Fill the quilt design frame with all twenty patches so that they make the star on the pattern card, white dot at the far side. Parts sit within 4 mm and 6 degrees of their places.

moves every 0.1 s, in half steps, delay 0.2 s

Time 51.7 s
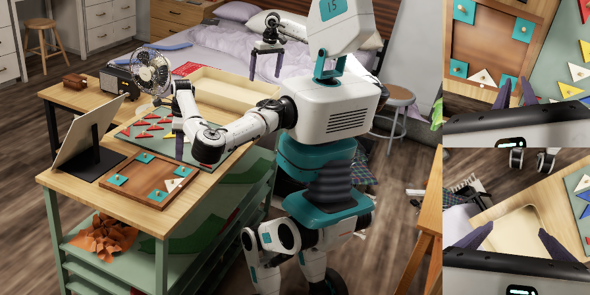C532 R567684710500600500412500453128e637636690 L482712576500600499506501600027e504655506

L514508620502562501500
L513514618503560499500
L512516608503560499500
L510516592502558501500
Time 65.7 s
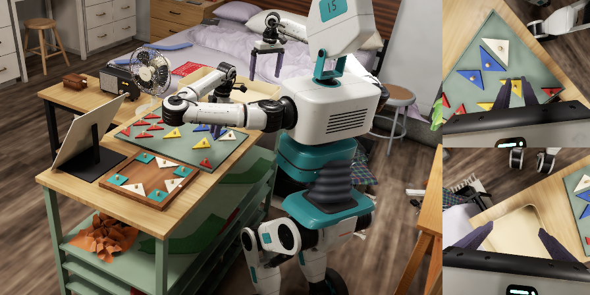C532 R567684710500600500412500453128e637635690 L515713621491600496541500409027e478658560

L550516549502520497500
L531512530501514498500
L512508514
hold
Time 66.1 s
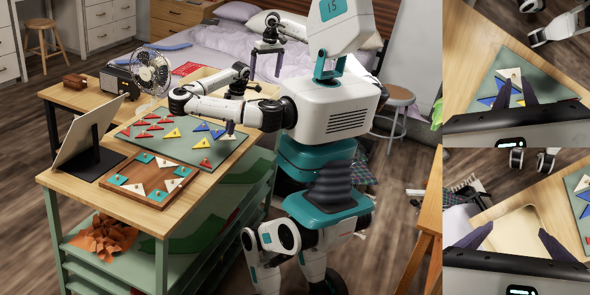C532 R567684710500600500412500453128e637635690 L529716635493600498524500403027e480661583

L499500502501500498500
hold
L500500500
L500504500
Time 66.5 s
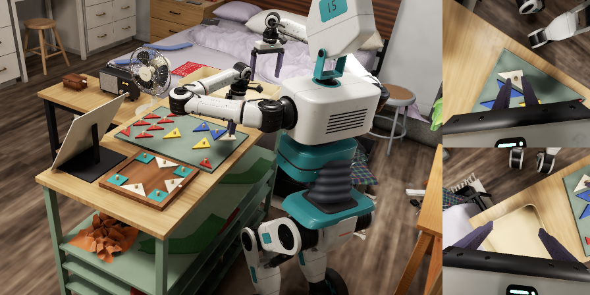C532 R567684710500600500412500453128e637635690 L530716636493600498522500402027e481661586

L498518499
L498530499
L498526499
L499514502500500500473
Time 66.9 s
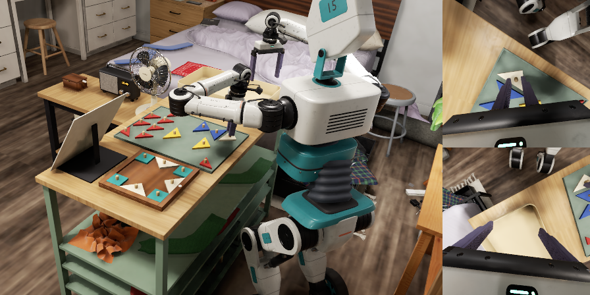C532 R567684710500600500412500453128e637635690 L529719636493600498522500402027e481662585

hold
L500502500
hold
hold
